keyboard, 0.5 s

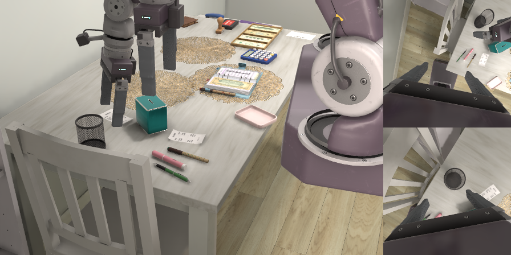R -195 556 1031, -16 98 -7, -37 0 93, 110. L -59 373 831, 0 100 0, 27 0 96, 110. Camera 676, 0 51 86, 100 0 0

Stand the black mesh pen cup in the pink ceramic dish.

R> a35 f2 w9 k2 e12 j8
